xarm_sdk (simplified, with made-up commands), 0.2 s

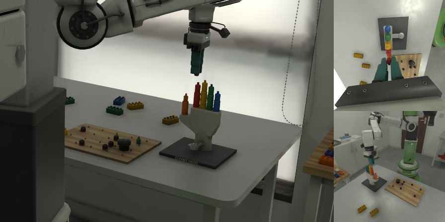R 841 -232 274, 0 0 -100, -98 21 0, 14. Base. Camera -857 -365 651, 95 12 -29, 15 -99 6
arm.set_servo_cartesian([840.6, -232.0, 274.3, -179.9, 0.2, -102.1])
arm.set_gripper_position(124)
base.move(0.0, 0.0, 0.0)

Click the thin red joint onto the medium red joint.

arm.set_servo_cartesian([840.0, -239.1, 272.5, -179.9, 0.3, -101.7])
arm.set_gripper_position(0)
base.move(0.1, 0.1, 0.0)
